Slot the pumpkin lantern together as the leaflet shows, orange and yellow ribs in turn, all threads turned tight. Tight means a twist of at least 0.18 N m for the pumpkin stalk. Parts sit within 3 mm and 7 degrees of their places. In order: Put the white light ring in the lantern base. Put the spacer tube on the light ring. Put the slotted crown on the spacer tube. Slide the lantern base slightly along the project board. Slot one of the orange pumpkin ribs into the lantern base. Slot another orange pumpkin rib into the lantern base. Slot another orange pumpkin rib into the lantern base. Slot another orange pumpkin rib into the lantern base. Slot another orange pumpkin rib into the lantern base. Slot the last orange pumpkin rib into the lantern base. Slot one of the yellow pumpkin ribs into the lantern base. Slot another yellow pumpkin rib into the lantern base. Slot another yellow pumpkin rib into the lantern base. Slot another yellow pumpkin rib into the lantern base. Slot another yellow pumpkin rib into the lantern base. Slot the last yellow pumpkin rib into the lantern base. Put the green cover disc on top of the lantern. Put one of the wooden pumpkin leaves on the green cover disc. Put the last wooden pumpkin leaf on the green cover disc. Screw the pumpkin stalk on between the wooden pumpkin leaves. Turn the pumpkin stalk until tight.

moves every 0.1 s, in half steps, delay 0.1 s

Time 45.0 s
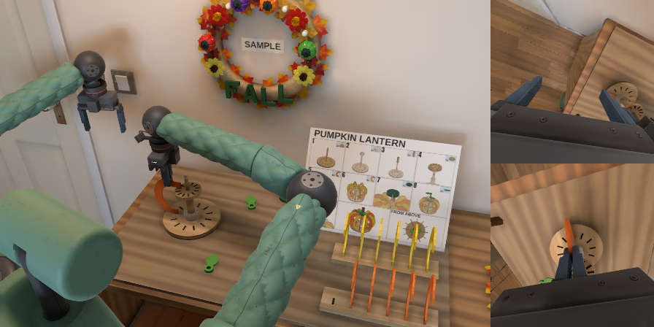C535 R432721545500600499532501595004e531676465 L381694582500600500598500482110e279678519

R500502497502500499513
hold
R500498497
hold
R500492497
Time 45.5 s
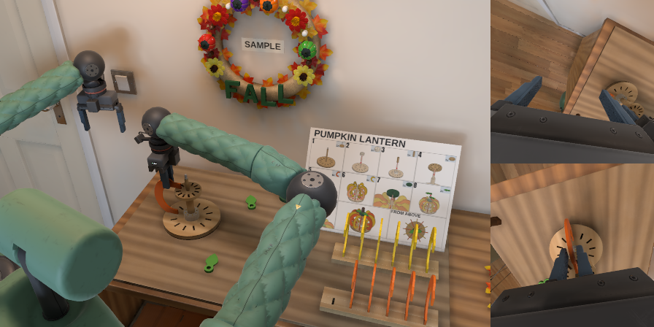C535 R432722545500600500532500595017e531676465 L381693582500600500598500482110e279678519

R502468496
R507442492500504500500
R532428472500514500500e519466482
R558426451501524502500e548464464
R585436433501530502500e572474449
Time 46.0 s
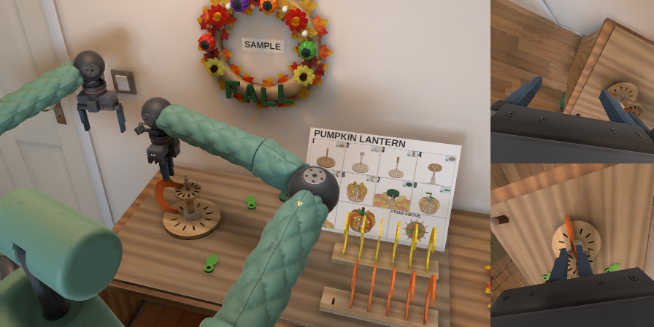C535 R435712542500600500536500593017e533670463 L381693582500600500598500482110e279678519

R597450423500532500509e581484438
R604460418498532501500e585490430
R605466417497532500500e586490422
R605474417499534498500
R608478414499538498500
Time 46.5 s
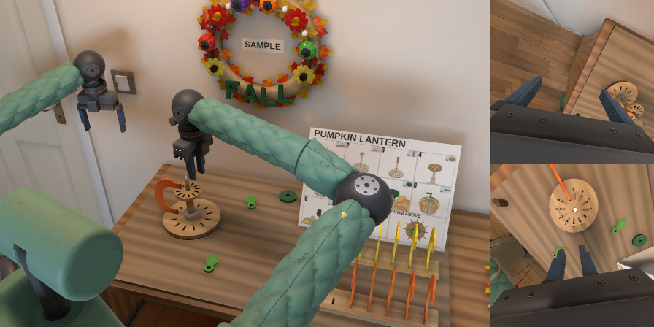C535 R461699523500600501561500579026e557663443 L381693582500600500598500482110e279678519

R611484412498542501500e581502403
R608492414498546501500e576504399
R608496414500548500500e569508397
R608500414499548498500e565512392
R608502417497548500500e559510387
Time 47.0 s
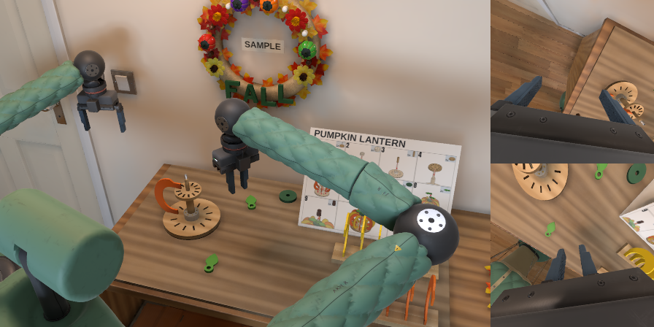C535 R490696500500600501588500548026e580663414 L381693582500600500598500482110e279679519

R610504416497548500500e555516383
R608508414500548500500e548520380
R607510416500546500500e541520378
R608516414500544500500e535526376
R605522417499542498500e529530378
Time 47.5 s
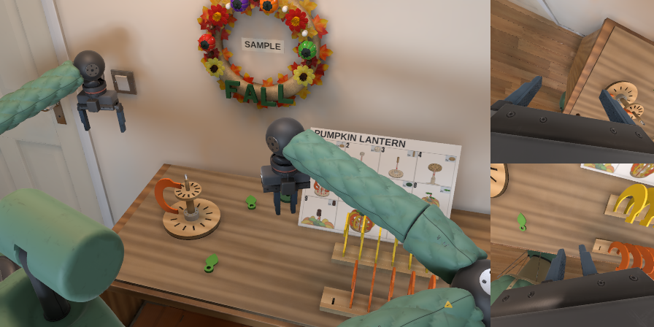C535 R520698478500600501600500505026e595666379 L381693582500600500598500482110e279679519

R605528417499538498500e521536381
R600530421500530500500e513538388
R589528429500524500500e508534400
R575524441498516501500e502528422
R557520455499510498500e501522443
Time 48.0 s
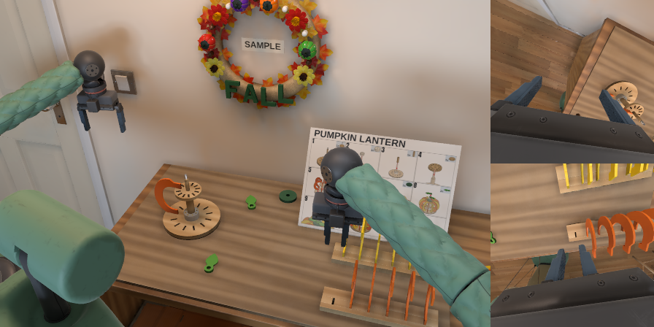C535 R547706457500600501596500474026e600675345 L381693582500600500598500482110e279679519

R542514467499506498500
R521506481
hold
hold
hold
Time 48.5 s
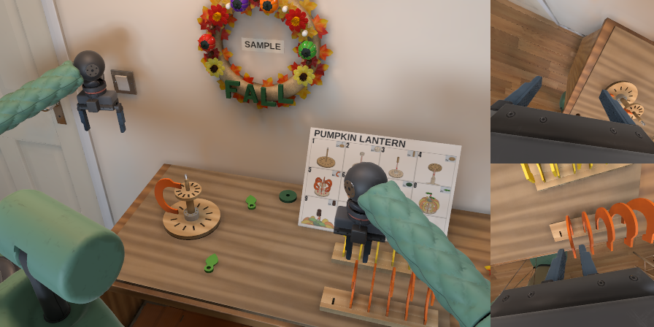C535 R556710450500600500595500469026e600678334 L381693582500600500598500482110e279679519

hold
hold
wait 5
R500522497
R500546497
R502556499
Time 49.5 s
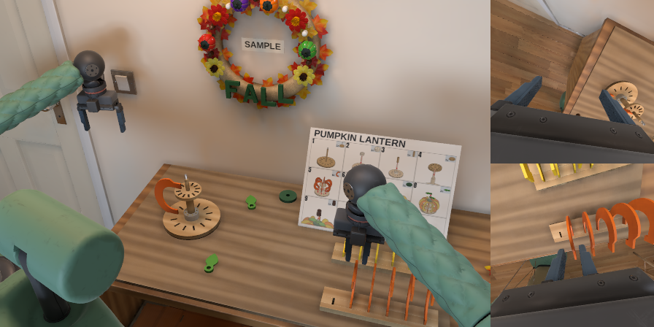C535 R556713450500600500595500469026e600679334 L381693582500600500598500482110e279679519

R500546500
R499528498
R499508496501500502474
hold
R500498497
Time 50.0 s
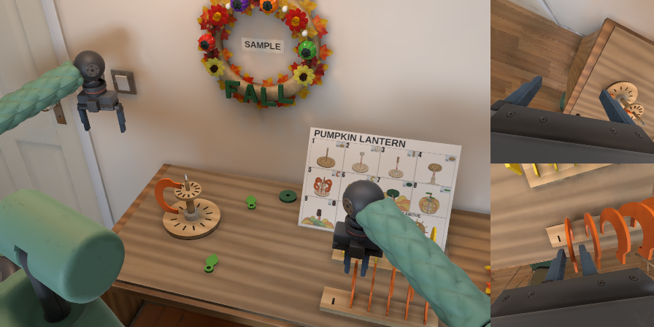C535 R556722450500600500595500469026e601683333 L381693582500600500598500482110e279679519

hold
hold
hold
R500494497
R500474497
R497448500502498499500e498476517
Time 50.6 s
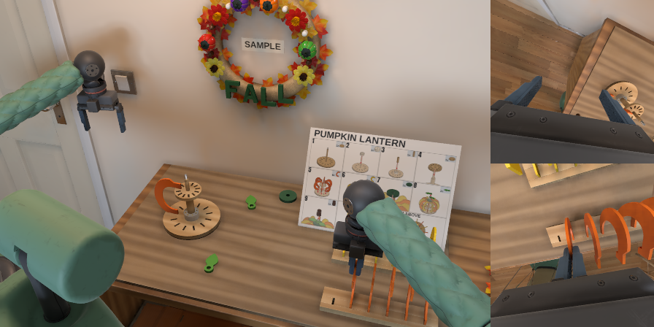C535 R556721450500600500595500469004e601683333 L381693582500600500598500482110e279679519

R477434513502480499500
R453434527500460500500
R426440545500448500500
R409450559500442500500e496470618
R398456565500440500500e489464628
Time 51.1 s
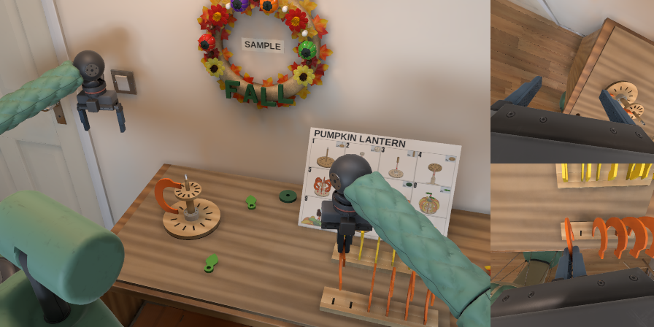C535 R546706457500600500600500494004e600676345 L381693582500600500598500483110e279679519

R394460566500438500500e483470633
R392466567500436500500e477476635
R394472566501434502500e470482633
R397476563501432502500e463488631
R397482563501430502500e458494630
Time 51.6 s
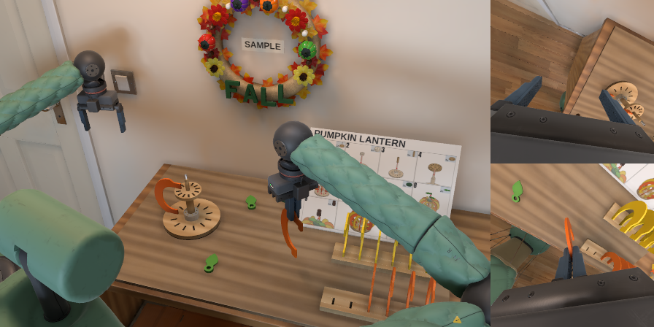C535 R518697475500600500586500551004e595667379 L381693582500600500598500482110e279679519

R395482567501430502500e450496631
R395482567500432500500e444496629
R394478566502434499500e435480620
R390476567503434500500e424458611
R391474568501434502500e421464606
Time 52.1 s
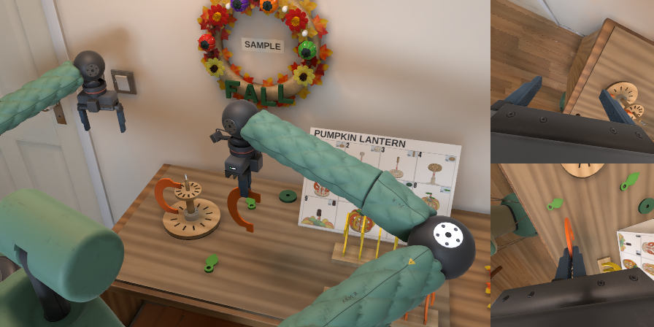C535 R489692494500600499538501593004e581663412 L381693582500600500598500482110e279679519

R396476565501434502500e417490608
R400478564501432502500e417504604
R402478562501432502500e413496594
R402478562503432500500e408470580
R405480560503436500500e407470573
